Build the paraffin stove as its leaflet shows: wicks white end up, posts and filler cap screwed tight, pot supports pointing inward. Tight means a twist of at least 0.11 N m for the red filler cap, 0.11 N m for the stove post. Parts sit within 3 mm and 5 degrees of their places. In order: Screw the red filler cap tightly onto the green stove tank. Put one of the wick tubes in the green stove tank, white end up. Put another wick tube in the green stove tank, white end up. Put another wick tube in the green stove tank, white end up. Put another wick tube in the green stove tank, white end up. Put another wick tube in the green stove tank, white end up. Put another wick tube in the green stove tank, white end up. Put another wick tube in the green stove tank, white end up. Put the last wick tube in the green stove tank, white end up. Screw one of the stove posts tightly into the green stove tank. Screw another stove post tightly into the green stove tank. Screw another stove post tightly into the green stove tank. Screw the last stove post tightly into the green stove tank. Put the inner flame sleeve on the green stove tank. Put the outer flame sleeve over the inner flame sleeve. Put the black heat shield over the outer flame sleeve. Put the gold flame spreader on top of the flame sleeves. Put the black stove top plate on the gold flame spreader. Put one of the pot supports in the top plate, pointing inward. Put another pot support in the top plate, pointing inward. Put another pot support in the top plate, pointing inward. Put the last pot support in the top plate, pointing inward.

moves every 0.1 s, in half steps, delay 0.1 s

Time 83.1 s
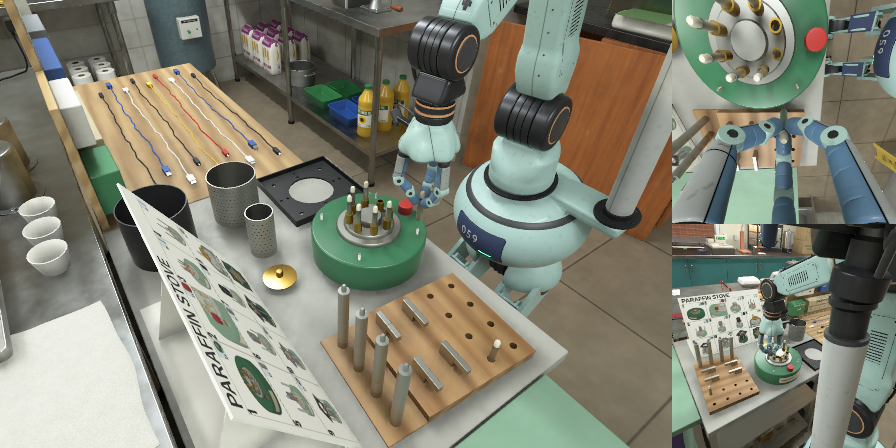C540 R536609403501600499600499503005t500490646i508505646m490505646e593510457

R462518552502492502500
R478522529
R489520511
R498512504
hold
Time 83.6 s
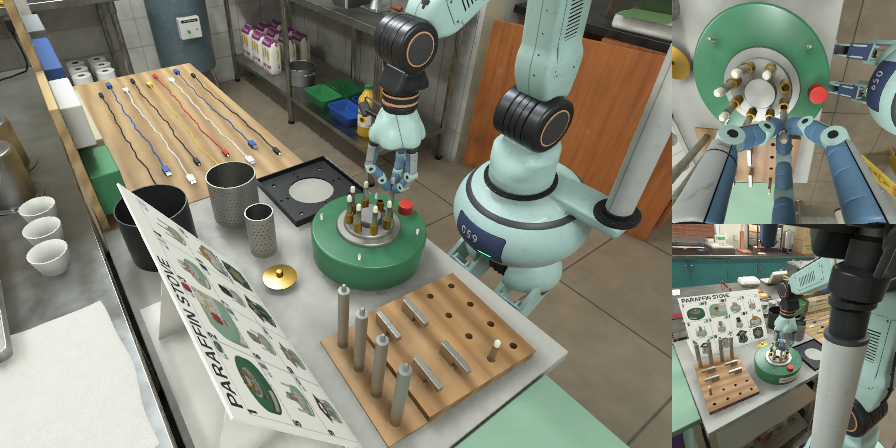C540 R526613416501600499599500511005t500490646i508505646m490505646e592510455

hold
hold
R500502500
R500506500
R500508500
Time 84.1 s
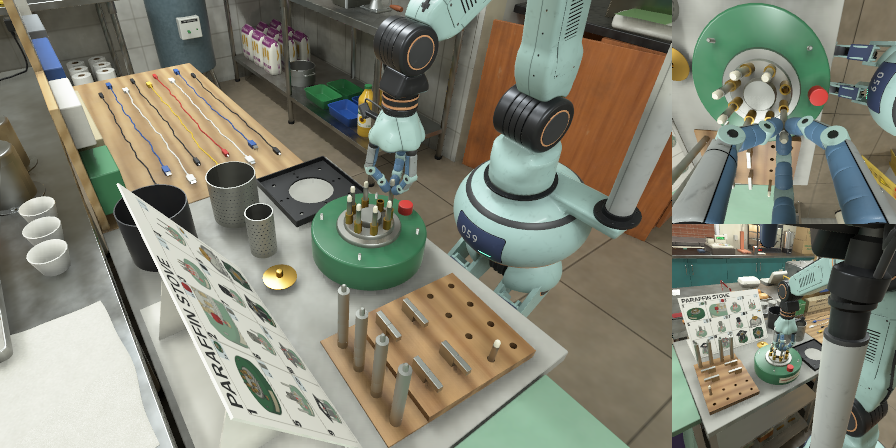C540 R526614416500600500599500511005t500490646i508505646m490505646e592510455

R500508500
R500510500
R500510500
R498510500
R498510500
